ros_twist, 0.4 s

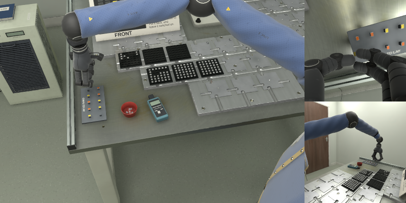R 978 58 55, 0 0 -100, -44 90 0, 0, tips 0 -12 159, 15 10 161, -15 7 160. Base. Camera 195 644 1046, 39 -50 -77, -82 -58 -3

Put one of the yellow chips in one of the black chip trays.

twist: {linear: {x: -0.037, y: -0.195, z: 0.010}, angular: {x: -0.01, y: 0.00, z: -1.01}}
gripper: {position: 0.000}
thumb: {thumb_x: 0.000, thumb_y: 0.000, thumb_z: 0.000}
index: {index_x: 0.000, index_y: 0.000, index_z: 0.000}
middle: {middle_x: 0.000, middle_y: 0.000, middle_z: 0.000}
cmd_vel: {linear: {x: 0.000, y: 0.000}, angular: {z: 0.000}}
